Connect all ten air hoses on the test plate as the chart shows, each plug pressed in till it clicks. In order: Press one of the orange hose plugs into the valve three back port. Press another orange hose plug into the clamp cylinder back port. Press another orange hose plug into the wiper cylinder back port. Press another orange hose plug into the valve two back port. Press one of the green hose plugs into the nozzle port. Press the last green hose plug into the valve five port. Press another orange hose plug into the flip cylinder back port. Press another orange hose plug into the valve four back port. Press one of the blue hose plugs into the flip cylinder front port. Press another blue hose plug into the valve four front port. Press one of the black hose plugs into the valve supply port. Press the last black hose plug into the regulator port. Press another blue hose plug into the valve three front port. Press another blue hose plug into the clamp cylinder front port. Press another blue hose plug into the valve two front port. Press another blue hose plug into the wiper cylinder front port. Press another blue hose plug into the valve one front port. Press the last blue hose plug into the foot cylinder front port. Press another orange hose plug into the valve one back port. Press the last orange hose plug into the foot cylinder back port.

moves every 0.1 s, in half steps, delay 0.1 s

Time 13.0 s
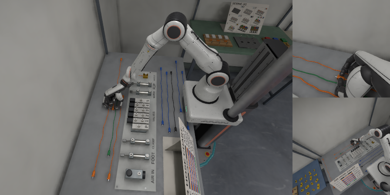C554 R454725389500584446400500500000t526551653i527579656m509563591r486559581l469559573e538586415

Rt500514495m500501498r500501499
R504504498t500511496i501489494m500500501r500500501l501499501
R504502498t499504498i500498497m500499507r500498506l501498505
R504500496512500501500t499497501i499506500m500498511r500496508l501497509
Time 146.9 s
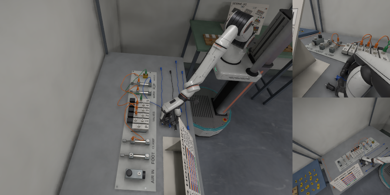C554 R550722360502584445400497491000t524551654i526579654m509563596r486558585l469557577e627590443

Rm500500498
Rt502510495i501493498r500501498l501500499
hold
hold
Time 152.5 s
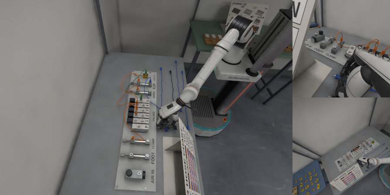C554 R544722353503591459400499491003t524550654i525585657m509564589r486561580l469559572e627594439

Rt499485500i498513499m500499508r500497508l500499506
Rt499486502i499512499m500500509r500499505l501499504
Rm500500508r500500504l501499508
Rt500497500m500499507r500500503
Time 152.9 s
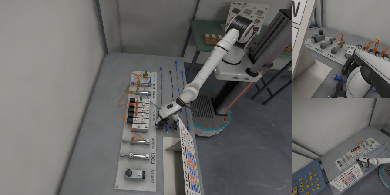C554 R544722353503591459400499491025t523534656i524599656m509562601r486558587l469556579e627594439

Rt500499499m500499505
Rr500500503
Rr500500503l500500501
Rr500500503
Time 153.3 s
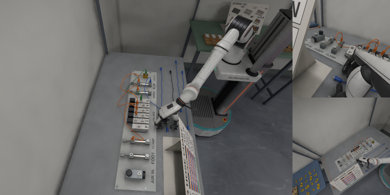C554 R544722353503591459400499491026t523533655i524600656m509561605r486557591l470555584e627594439

R502496502r500500503
hold
R502494502l501500500
R502490502
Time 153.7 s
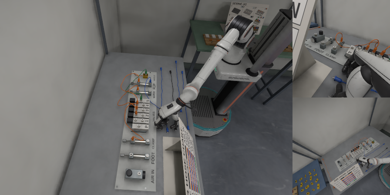C554 R544722353503591459400499491026t523533655i524600656m509561606r486557594l469555584e628594439

R502476502
R508466502
R526462505
R536468508
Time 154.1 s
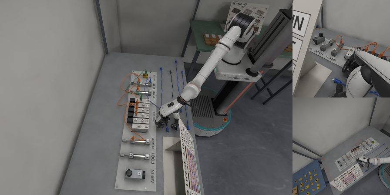C554 R546716353503591459400499491026t523533655i524600656m509561606r486557594l470555584e630589441

R526482505
R510494502500498500500
hold
hold
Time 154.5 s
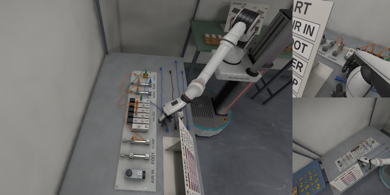C554 R549714353503591459400499490026t523533655i524600656m509561606r486557594l470555584e632587441

hold
hold
hold
R502490502498500502500
R504484502496502502500
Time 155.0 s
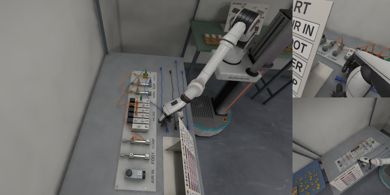C554 R549713353503591459400499490026t523533655i524600656m509561606r486557594l470555584e632586442

R504484502494502502500
R504488500492500502500
R502490498490500502500
R504492498490500500500
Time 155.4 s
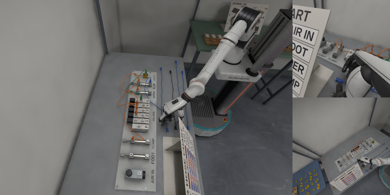C554 R549710353501589454400497491026t523533655i524600656m509561606r486557594l470555584e633585443

R506494500490498498500
R504494500488498497500
R504500500490498496500
R504508500492498496500
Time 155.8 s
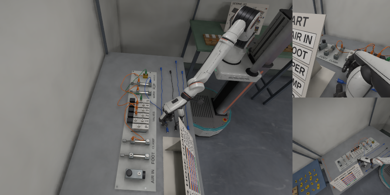C554 R550710352504585447401498490026t523533655i524600656m509561606r486557594l470555584e632585444

R502522500
R502534502
R502524502
hold
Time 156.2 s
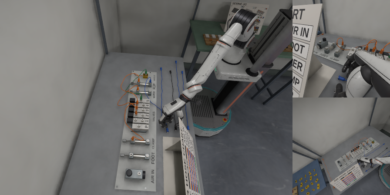C554 R551716352505584446401499489026t523533655i524600656m509561606r486557594l470555584e629588442

hold
R502496502
R500500500t501504500i500497500
R486514499500504500500t501507500i501492500
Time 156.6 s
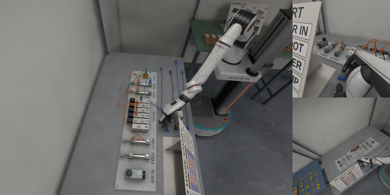C554 R550716352505584446401499489025t523534655i524599656m509561606r486557594l470555584e629588442

R472526499500508500500i501490500
R476526501i500495500
R486516501498504500500i500496500
R496512502t500501500
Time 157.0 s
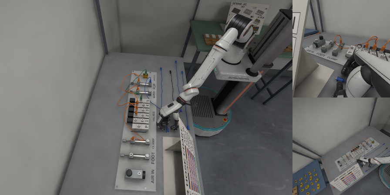C554 R545721351503584445400500493015t524540655i524591656m509561605r486557594l470555584e626594440

R500514502500502502500t500502500
R502512502t500504500
R504514502t500501499i501498499m500501500
Rt500505498i501493498m500500497r500501497l500501497
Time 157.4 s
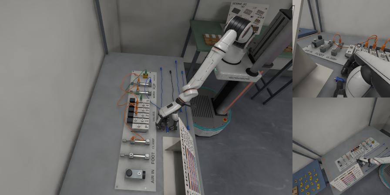C554 R544722351502584446400498494011t525543655i525590656m509561605r486557593l470555584e626595439

Rt501508496i502489496m500499495r500500496l501500496
Rt500509497m500500495r500500496l501501496
Rt499498502i499505502m500501503r500500503l500500502
Rm500500503r500500504l500500503
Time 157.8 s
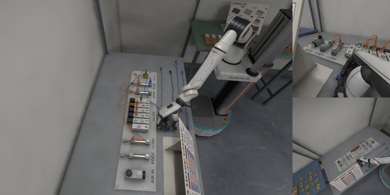C554 R544723351502584446400498494000t525550652i526581654m509561601r486557589l470556581e626595439

R506510500t500499501i500499501m500500503
R506512500t501508497i502489496m500500497r500501498l501500498
Rt502515494i503483493m500500495r500500496l501501496
Rt501513495i502487495r500500496
